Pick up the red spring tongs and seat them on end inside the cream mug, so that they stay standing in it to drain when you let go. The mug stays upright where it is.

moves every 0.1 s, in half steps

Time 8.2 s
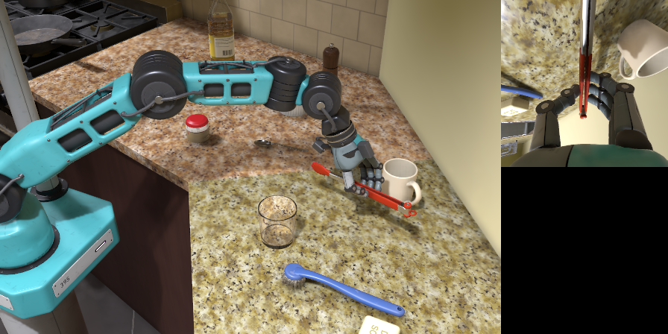C537 R555670461546587485563479575006t500489620i519510622m500510622r481509622

R491404512492482459500t500521488i500487495r500487494
R500416518488478456500t500522488m500487495
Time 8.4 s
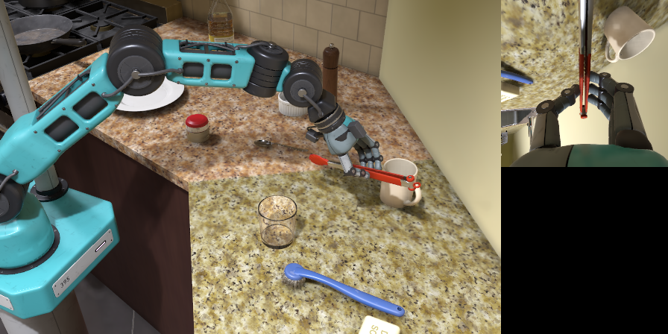C537 R555660463561578486553472580006t500489620i519510622m500510622r481509622

R509434523484476455500r500486494
R518442527483476454500
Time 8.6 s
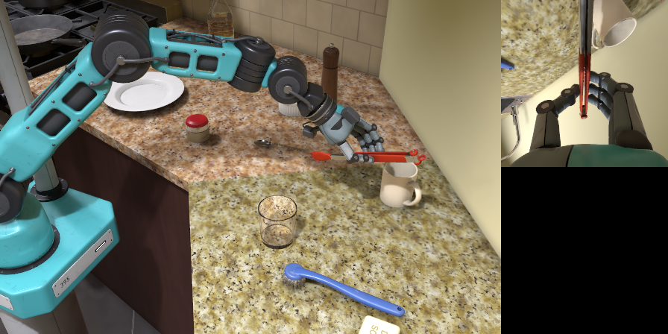C537 R556654465572569488543470585006t500489620i519510622m500510622r481509622

R523448531481478454500
R527456532481482454500
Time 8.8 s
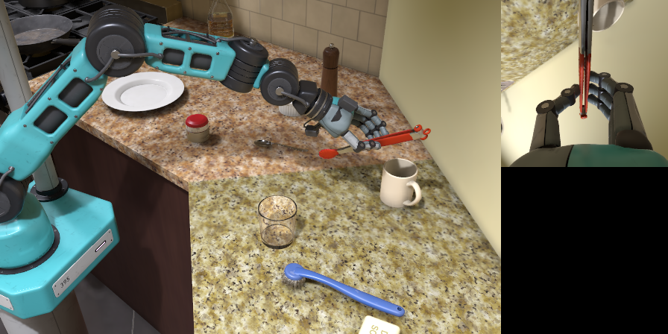C537 R559647469586550490527471592006t500489620i519510622m500509622r481509622

R531460533479484453500
R533466531479486453500
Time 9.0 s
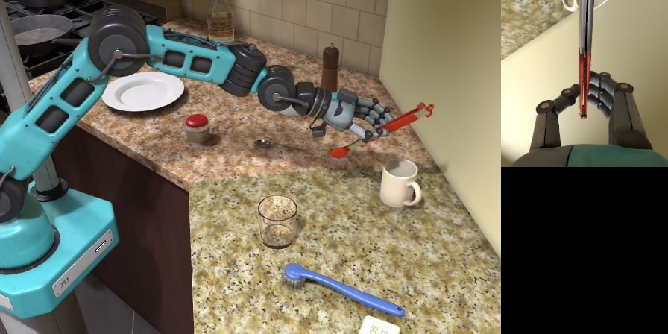C537 R563642473594533492517474595006t500489620i519510622m500509622r481509622

R533472533479488451500
R533478533477490451500
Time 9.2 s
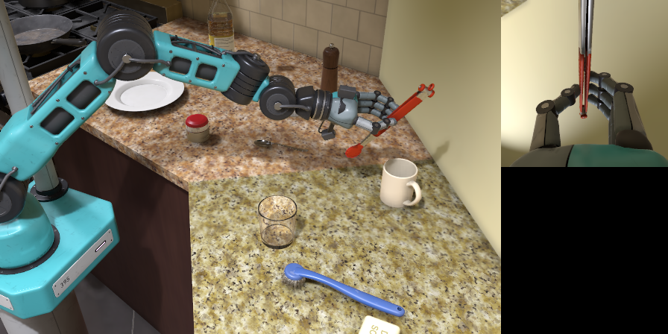C537 R567639477599515495508480598006t500489620i519510622m500509622r481509622

R535480533475494451500
R533484533477498451500
